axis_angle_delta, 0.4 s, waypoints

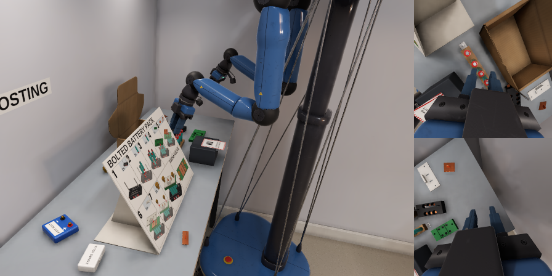R 447 -250 184, 42 -4 -91, -9 -100 0, 30. L 399 205 130, 26 19 -95, 88 -46 15, 30. Base. Camera -169 1193 652, 35 -83 -44, -90 -43 10

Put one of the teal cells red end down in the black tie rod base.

right position: 0.1 -0.1 0.0; rotation: -0.50 0.43 0.75 0.7
left position: -2.2 4.5 -1.6; rotation: 0.51 0.35 0.78 15.9
base: 0.0 0.0 0.0
